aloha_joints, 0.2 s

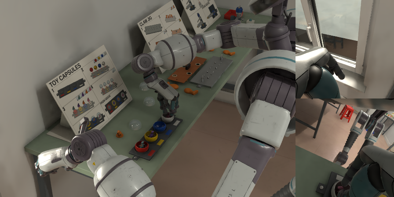R joints 86 46 -79 100 104 -103 -113, 547 -207 52, -3 -4 -100, -98 19 2, 2, tips 21 42 152, 24 73 154, 9 55 82. L joints 32 43 0 115 31 -74 65, 715 401 136, 30 -39 -87, -79 -62 0, 40, tips 22 -17 153, 22 -99 155, 8 -54 92. Torso joints 480. Camera -47 1286 1113, 36 -77 -53, -91 -42 -1
[0.564, 0.745, -0.008, 1.999, 0.546, -1.285, 1.140, 0.33, 0.022, -0.017, 0.153, 0.022, -0.099, 0.155, 0.008, -0.054, 0.092, 1.496, 0.800, -1.385, 1.741, 1.809, -1.789, -1.970, 0.01, 0.021, 0.042, 0.152, 0.024, 0.073, 0.154, 0.009, 0.055, 0.082, 0.480]

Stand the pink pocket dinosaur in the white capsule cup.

[0.560, 0.744, -0.008, 1.996, 0.546, -1.282, 1.138, 0.33, 0.022, -0.017, 0.153, 0.022, -0.099, 0.155, 0.009, -0.055, 0.092, 1.525, 0.799, -1.382, 1.755, 1.840, -1.806, -1.945, 0.01, 0.021, 0.044, 0.152, 0.024, 0.071, 0.153, 0.009, 0.054, 0.091, 0.482]
